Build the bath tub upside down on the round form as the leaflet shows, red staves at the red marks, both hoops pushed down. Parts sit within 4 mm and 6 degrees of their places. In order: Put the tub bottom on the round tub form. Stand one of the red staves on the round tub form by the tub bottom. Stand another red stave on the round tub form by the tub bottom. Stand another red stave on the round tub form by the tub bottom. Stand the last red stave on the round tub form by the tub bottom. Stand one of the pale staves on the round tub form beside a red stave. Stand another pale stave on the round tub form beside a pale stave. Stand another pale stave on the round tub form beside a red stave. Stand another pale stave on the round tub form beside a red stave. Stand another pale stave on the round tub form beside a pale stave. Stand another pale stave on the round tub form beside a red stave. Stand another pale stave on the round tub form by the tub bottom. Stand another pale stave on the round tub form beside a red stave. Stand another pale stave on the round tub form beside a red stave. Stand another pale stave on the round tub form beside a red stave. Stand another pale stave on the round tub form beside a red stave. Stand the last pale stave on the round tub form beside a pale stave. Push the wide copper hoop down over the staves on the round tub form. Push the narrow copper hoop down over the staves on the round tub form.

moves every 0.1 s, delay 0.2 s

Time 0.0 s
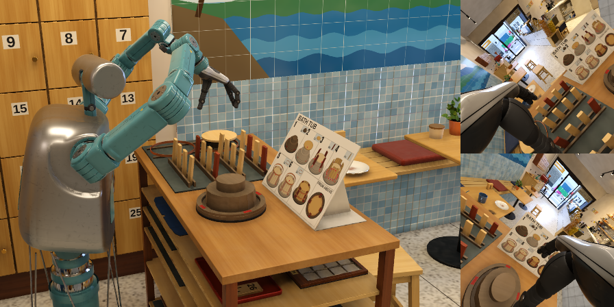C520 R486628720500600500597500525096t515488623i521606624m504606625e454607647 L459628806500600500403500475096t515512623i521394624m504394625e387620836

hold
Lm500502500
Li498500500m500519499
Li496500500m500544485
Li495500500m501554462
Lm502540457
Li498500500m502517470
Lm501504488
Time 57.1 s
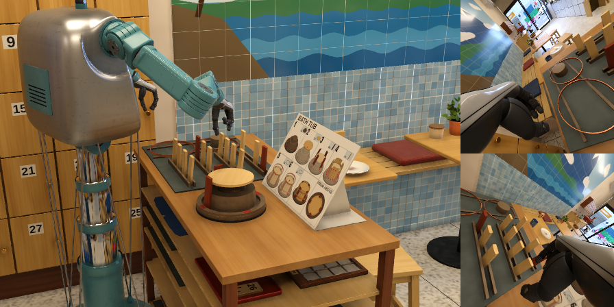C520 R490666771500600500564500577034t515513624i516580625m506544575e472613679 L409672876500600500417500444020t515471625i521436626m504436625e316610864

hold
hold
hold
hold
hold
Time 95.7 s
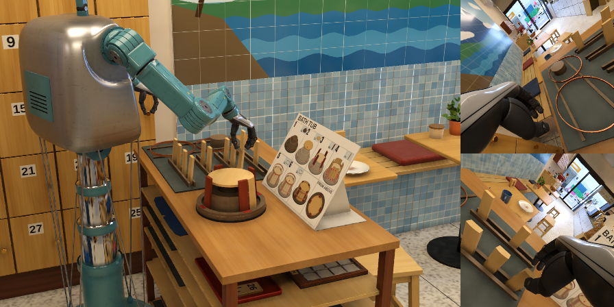C520 R508687786493600497594508534025t515526624i522567625m504566625e470633708 L409675876500600500417500444020t515471625i521436626m504436625e315620861

Rt500503500i500496500m500495500
Rt500503500i500496500m500495500
Rt500503500i500496500m500495500
Rt500503500i500496500m500495500
Rt500503500i500495500m500495500
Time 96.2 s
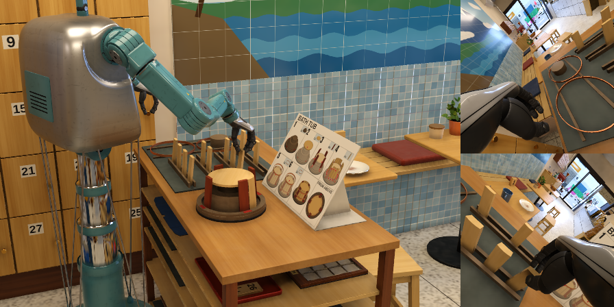C520 R508689786493600497594508534014t516531624i521561625m504559625e469634708 L409675876500600500417500444020t515471625i521436626m504436625e315620861

R500499500t499504500i500495500m500495500
R500491500t499499500i500495500m500500499
R501482500500499500500t500502500i499499500m500498499
R504472497500490500500t501508497i499497498m500497498
R508468493500480500500t501514496i499494497m500495498
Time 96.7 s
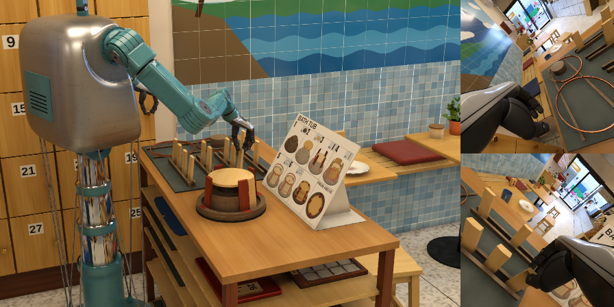C520 R508687786493600497594508534009t515531625i522555626m504555626e469634708 L409675876500600500417500444020t515471625i521436626m504436625e315620861

R517475486500473500500t501516495i500492497m500494498
R524486480500468500500
R527493476501466500500i499491497
R528497473501467500500m500494497
R527498471501467500500
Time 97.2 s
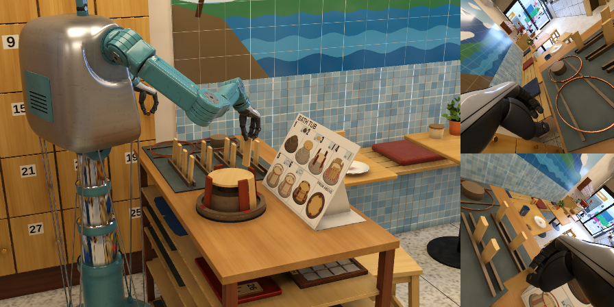C520 R514675781495600494575508566006t516534624i522555625m504554626e476624698 L409675876500600500417500444020t515471625i521436626m504436625e315620861

R525498469501467500500
R521498467501467500500
R517498466501467500500
R513498465501466500500
R509499464501466500500
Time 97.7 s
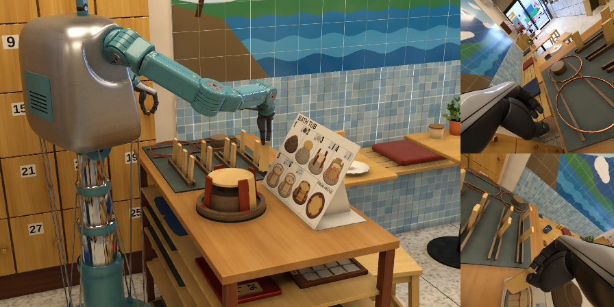C520 R528674763499600494518506598006t515534624i521555625m504554626e480614690 L409675876500600500417500444020t515471625i521436626m504436625e315620861

R505499464500466500500
R502499463500466500500
R498499462500466500500
R494500462500466500500
R491500462499466500500
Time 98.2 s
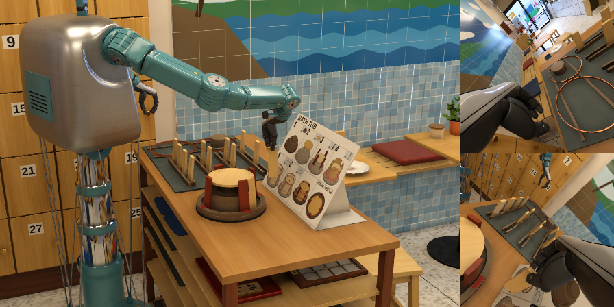C520 R532673744502600497458504591006t515534624i521555625m504554626e483611693 L409675876500600500417500444020t515471625i521436626m504436625e315620861

R488501463499466500500
R486501463499466500500
R485501463498467501500
R483504462498472501500
R482509463499479500500
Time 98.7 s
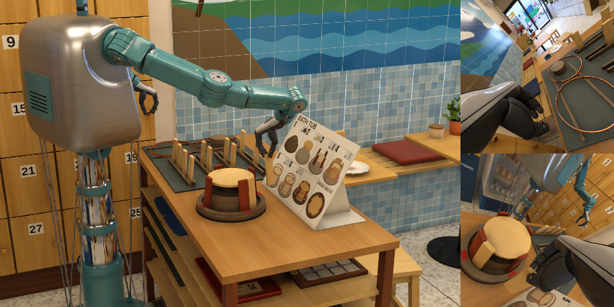C520 R527673724504600500413504550006t515534624i521555625m504554626e484608694 L409675876500600500417500444020t515471625i521436626m504436625e315620861

R486516473499489500500
R492520486e497502495
R497515496
R499506500500500500500
Rt500514495
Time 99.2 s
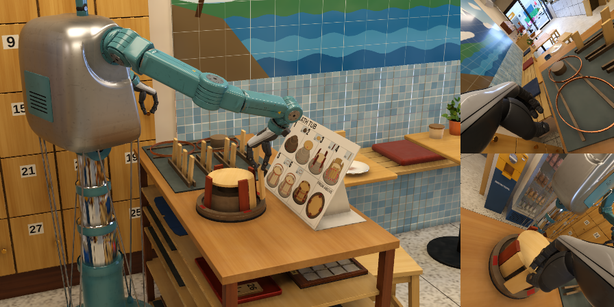C520 R520680711504600499404504527006t515534624i521555625m504554626e482609686 L409675876500600500417500444020t515471625i521436626m504436625e315620861

hold
hold
hold
R498501499500497501500
R495503499500495501500
R492505500500495501500
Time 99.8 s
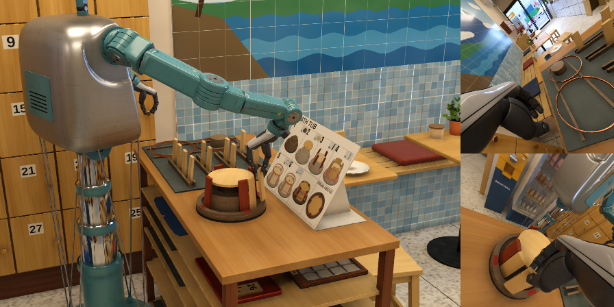C520 R520681711504600499404504527006t515534624i521555625m504554626e481609686 L409675876500600500417500444020t515471625i521436626m504436625e315620861

R491505501500496501500
R492505501
R495506501
R497508501
R499508501
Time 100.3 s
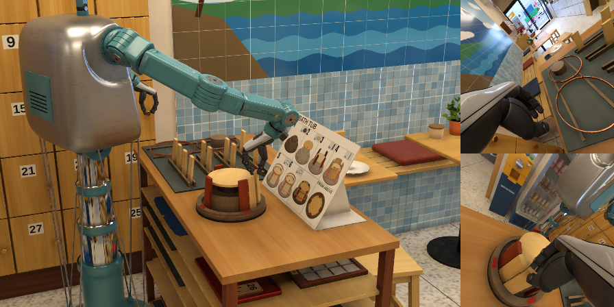C520 R516683711502600500402502520006t515534624i521555625m504554626e481610685 L409675876500600500417500444020t515471625i521436626m504436625e315620861

R499506500
R500503500
hold
R500501501
hold
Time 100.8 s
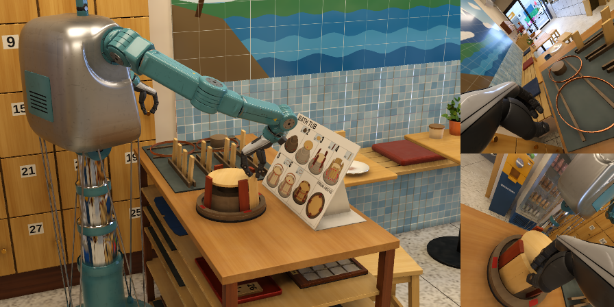C520 R515686711502600500402502520006t515534624i521555625m504554626e480611686 L409675876500600500417500444020t515471625i521436626m504436625e315620861

hold
R500501500t499510497i500493497m501496498
Rt500503499i500498499m500499499
Rt500499500i500501500m500501500
Rt500499500i500502500
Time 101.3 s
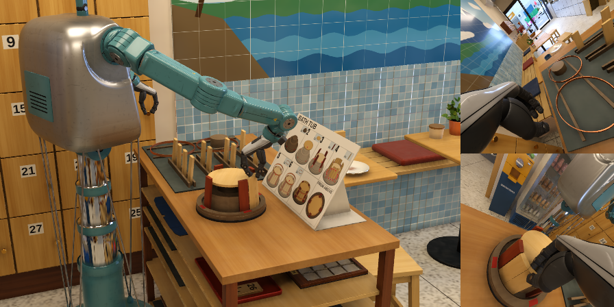C520 R515686711502600500402502520006t515534624i521555625m504554626e480611686 L409675876500600500417500444020t515471625i521436626m504436625e315620861

Rt500499500i500502500m500502500
Rt500498500i500502500m500503500
Rt500495500i500507500m500507500
Rt500495500m500508500
Rt500498500
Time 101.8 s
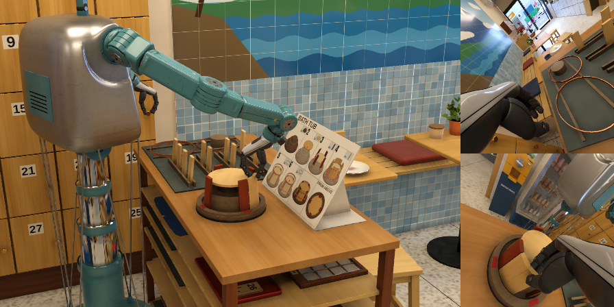C520 R515686711502600500402502520011t515531624i521558625m504557626e480611686 L409675876500600500417500444020t515471625i521436626m504436625e315620861

Rt500501500
Rt500502500
hold
hold
R500490500t500496500i500505500m500505500
R499481502500502500500
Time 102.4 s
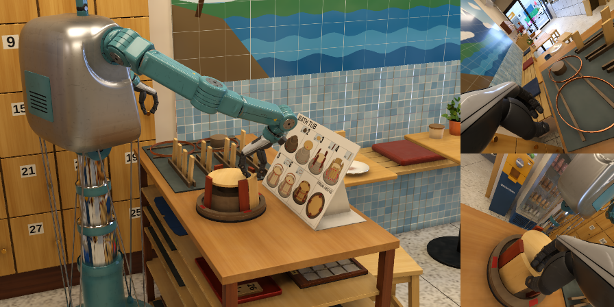C520 R515686711502600500402502520020t515529624i521564625m504564626e480611686 L409675876500600500417500444020t515471625i521436626m504436625e315620861

R495476513500511499500
R490477527500520499500
R485485539500526500500
R482495547500528500500
R480500550500529500500
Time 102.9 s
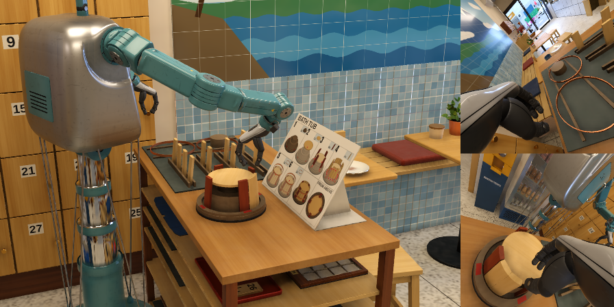C520 R513677719503600498408504538029t515525624i521569625m504569626e479607679 L409675876500600500417500444020t515471625i521436626m504436625e315620861

R480500551501530500500
R479500551501530500500
R479500550501529500500e498502499
R477501550500529500500
R476501549500529499500
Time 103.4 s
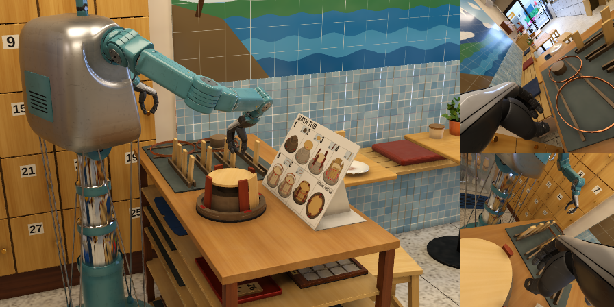C520 R502676745503600496440505580029t515525624i521569625m504569626e477609676 L409675876500600500417500444020t515471625i521436626m504436625e315620861

R473501548500529499500
R471500547501529500500
R470500547501529500500
R469500546501529500500
R468500544500529500500
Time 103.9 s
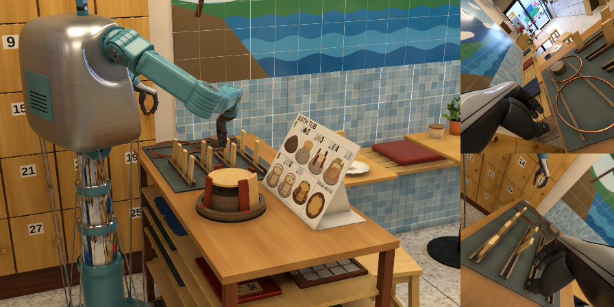C520 R488677770501600494488506599029t515525624i521569625m504569626e476613680 L409675876500600500417500444020t515471625i521436626m504436625e315620861

R466500542500529500500
R465500541500530499500
R464500540500530499500
R463500539500529500500
R463501538500529500500
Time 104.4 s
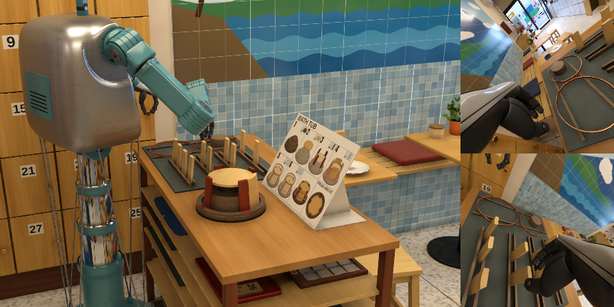C520 R470677793497600494540507591029t515525624i521569625m504569626e470631698 L409675876500600500417500444020t515471625i521436626m504436625e315620861

R462501538499529500500
R461502538499529500500
R462504537499529500500
R465507534499527500500e460501551
R475514523500520499500e476497534
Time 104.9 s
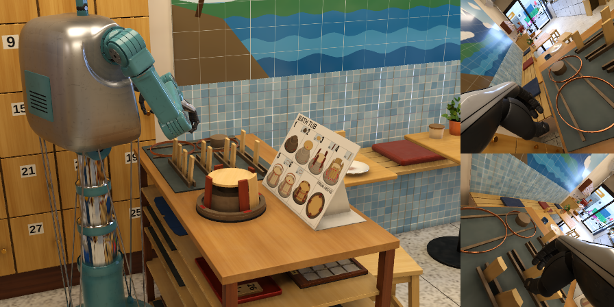C520 R450677813493600496581508558029t515525624i521569625m504569626e450645728 L409675876500600500417500444020t515471625i521436626m504436625e315620861

R487519512500512499500e491496517 L500500500
R496515504500506500500e501497506
R500506501e505497502
hold
hold
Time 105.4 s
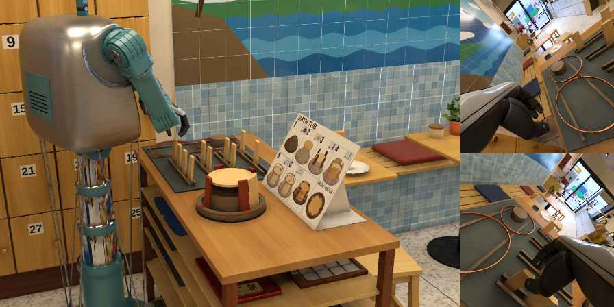C520 R441684822493600497594508534029t515525624i521569625m504569626e439644744 L409675876500600500417500444020t515471625i521436626m504436625e315620861

hold
hold
R500506500500499500500t500505500i500495500m500494500
R501511500501499501500
R501513500i500495500m500494499
R501512500t500504500i500495500m500494499
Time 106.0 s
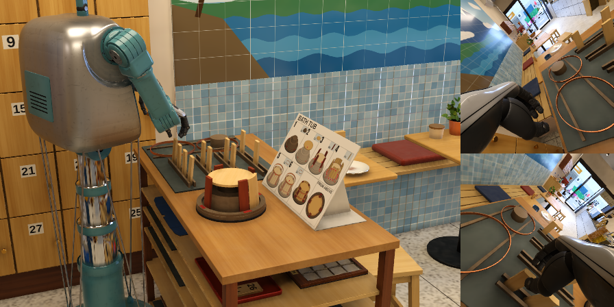C520 R441685822493600497593508535024t515527624i521566625m504566626e440644744 L409675876500600500417500444020t515471625i521436626m504436625e315620861

R500508500500499500500i500495500m500495500
Rt500503500i500495500m500496500
Rt500504500i500495500m500495500
Rt500504500i500495500m500495500
Rt500502500i500494500m500495500
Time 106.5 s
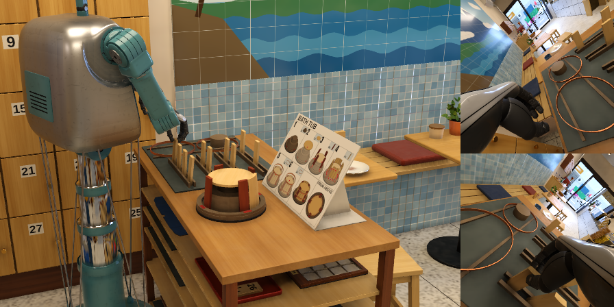C520 R442689822492600498593508536011t515533624i521559626m504558625e439645742 L409675876500600500417500444020t515471625i521436626m504436625e315620861

Rt500503499i500498499m500499499
R500498500t501509497i500496497m501499498
R500491500t502515495i500493497m501497498
R500480500500499500500t502515495i499492497
R500466500500492500500i499491497m500495498
